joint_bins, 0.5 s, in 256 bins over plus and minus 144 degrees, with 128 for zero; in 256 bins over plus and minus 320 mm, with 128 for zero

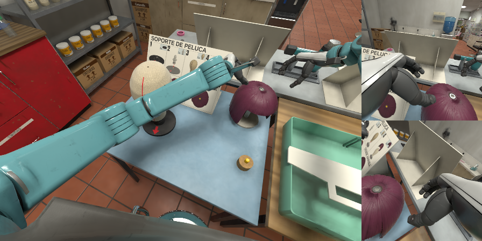R joints 80 23 -20 26 59 -70 -34, 700 -328 225, -3 22 -98, 93 37 6, 60, tips 15 10 124, 21 84 125, 4 84 125. L joints 63 -1 -57 80 7 -59 99, 628 -128 270, 31 -69 -65, -94 -31 -12, 60, tips 15 -9 124, 21 -84 126, 4 -85 125. Torso joints 299. Base. Head 10 54. Camera 144 13 604, 58 10 -81, 17 -98 0

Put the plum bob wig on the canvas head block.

129 126 127 121 130 132 123 159 128 128 128 128 128 128 128 128 128 123 128 126 122 123 136 131 159 128 128 128 128 128 128 128 128 128 128 128 128 128 128 128
